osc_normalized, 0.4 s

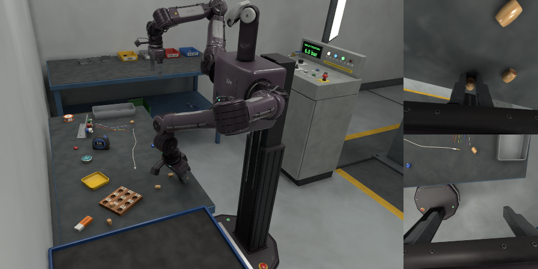R 283 -432 276, 0 0 -100, 0 -100 0, 110. L 357 112 16, -38 -10 -92, 28 -96 -1, 16. Base. Camera 757 1051 775, -39 -78 -48, -90 43 5

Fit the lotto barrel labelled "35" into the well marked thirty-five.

[0.000, 0.000, 0.000, 0.000, 0.000, 0.000, -1.00, 0.002, 0.001, 0.072, 0.000, 0.000, 0.000, 1.00, 0.000, 0.000, 0.000]
